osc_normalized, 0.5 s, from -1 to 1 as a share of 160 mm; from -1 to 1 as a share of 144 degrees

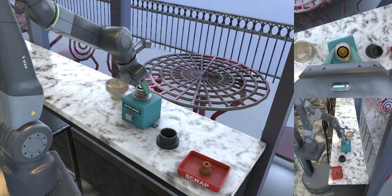R 478 31 135, 48 4 -88, 8 -100 0, 49. Camera -8 -663 574, 52 70 -49, 82 -57 4

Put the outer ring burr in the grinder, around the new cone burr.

[0.001, 0.004, -0.027, 0.000, 0.000, 0.000, -0.26]
